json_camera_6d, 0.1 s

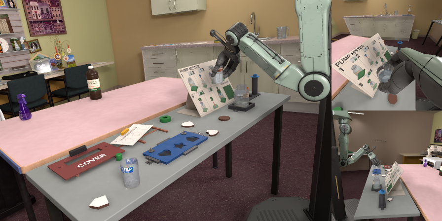R 251 -184 1234, -39 70 59, 63 -27 73, 46, tips 20 20 149, 27 84 150, 5 85 150, -16 79 145. Base. Camera 458, -9 -95 -31
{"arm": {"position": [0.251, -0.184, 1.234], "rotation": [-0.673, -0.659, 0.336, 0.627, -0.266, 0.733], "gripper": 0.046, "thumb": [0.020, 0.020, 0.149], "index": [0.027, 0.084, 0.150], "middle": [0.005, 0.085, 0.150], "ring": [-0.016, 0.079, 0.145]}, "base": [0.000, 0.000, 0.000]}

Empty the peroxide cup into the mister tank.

{"arm": {"position": [0.293, -0.196, 1.257], "rotation": [-0.632, -0.667, 0.395, 0.691, -0.255, 0.676], "gripper": 0.031, "thumb": [0.021, 0.036, 0.146], "index": [0.027, 0.075, 0.148], "middle": [0.006, 0.079, 0.148], "ring": [-0.016, 0.079, 0.145]}, "base": [0.000, 0.000, 0.000]}
